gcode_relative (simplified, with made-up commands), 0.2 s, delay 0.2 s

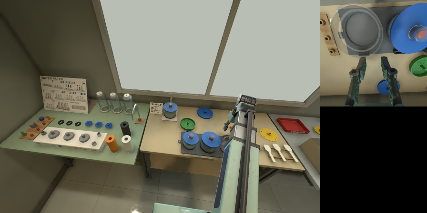R 589 -193 151, 0 1 -100, 0 100 1, 34. Base. Camera 38 181 801, 73 9 -67, 13 -99 0

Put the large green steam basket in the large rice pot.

G91 G1 X20.3 Y37.9 Z-11.0 A-0.1 B0.1 C0.0 S34.0
